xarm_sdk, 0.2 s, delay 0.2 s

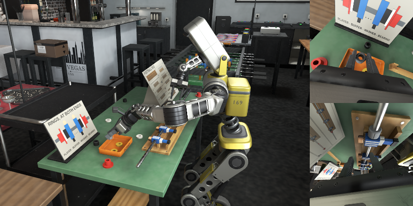R 279 -247 104, 14 61 -78, -97 -6 -22, 48. L 560 272 87, 75 1 -66, 2 -100 2, 28. Base. Camera 125 1403 740, 16 -91 -38, -98 -17 0
right.set_servo_cartesian([279.0, -246.8, 104.0, -164.0, 36.0, -76.6])
right.set_gripper_position(367)
left.set_servo_cartesian([560.3, 271.7, 87.1, 178.5, -48.8, 2.4])
left.set_gripper_position(220)
base.move(0.0, 0.0, 0.0)

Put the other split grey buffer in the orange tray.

right.set_servo_cartesian([246.2, -303.0, 98.0, -179.3, 40.0, -98.5])
left.set_servo_cartesian([560.3, 268.0, 88.0, 179.9, -49.8, 0.7])
left.set_gripper_position(0)
base.move(-0.1, 0.0, 0.0)
